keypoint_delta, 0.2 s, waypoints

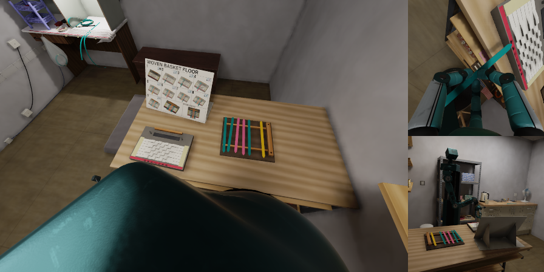R -343 712 168, 11 87 47, 94 -25 23, 13, tips 0 -16 152, 10 6 150, -14 8 152. Base. Head 44 58. Camera 766, 0 85 53, 100 0 0

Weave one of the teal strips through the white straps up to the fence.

R505505511509497501486504495t500502499i500500500m503497498 B500500500
